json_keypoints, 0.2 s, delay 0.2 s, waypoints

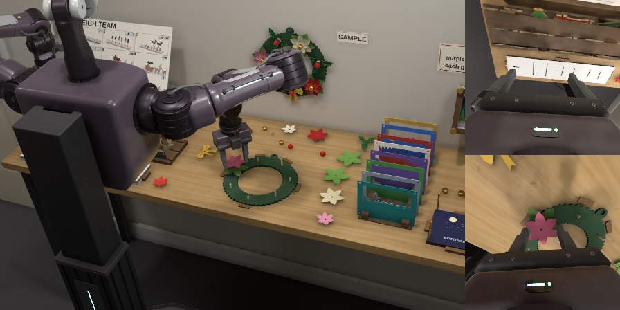R 402 -190 47, 0 1 -100, 69 -73 0, 58. L 372 424 209, 0 0 -100, 0 -100 0, 110. Base. Camera -967 -913 1242, 70 38 -60, 39 -91 -11
{"right": {"points": [401.6, -191.0, 167.4, 375.0, -161.8, 47.5, 428.8, -218.9, 47.3]}, "left": {"points": [372.6, 423.8, 329.0, 372.4, 358.6, 209.1, 372.3, 488.6, 208.9]}, "base": [0.0, 0.0, 0.000]}

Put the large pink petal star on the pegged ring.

{"right": {"points": [401.9, -190.3, 161.7, 374.9, -161.5, 41.8, 428.7, -218.3, 41.6]}, "left": {"points": [372.9, 424.4, 328.5, 372.8, 359.3, 208.6, 372.7, 489.3, 208.5]}, "base": [0.1, 0.0, 0.000]}
